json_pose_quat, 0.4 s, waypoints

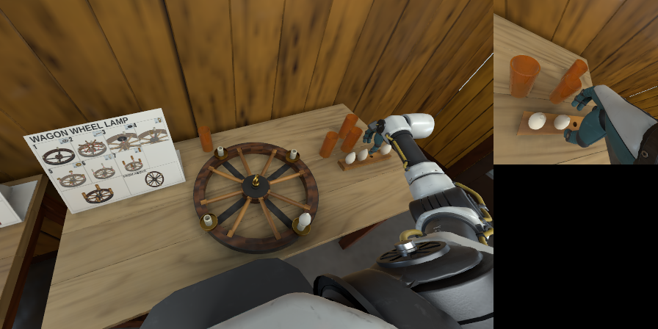R 433 -694 908, 0 0 -100, 89 -46 0, 48, tips 15 16 124, 24 78 125, 6 78 126, -10 40 66, -21 40 59. Base. Camera 67 -33 1503, 58 -21 -78, -34 -94 0
{"arm": {"position": [0.433, -0.694, 0.908], "rotation": [0.000, 0.854, 0.521, 0.001], "gripper": 0.048, "thumb": [0.015, 0.016, 0.124], "index": [0.024, 0.078, 0.125], "middle": [0.006, 0.078, 0.126], "ring": [-0.010, 0.040, 0.066], "little": [-0.021, 0.040, 0.059]}, "base": [0.000, 0.000, 0.000]}

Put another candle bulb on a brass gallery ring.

{"arm": {"position": [0.434, -0.692, 0.850], "rotation": [-0.001, 0.854, 0.520, 0.000], "gripper": 0.047, "thumb": [0.015, 0.015, 0.125]}}
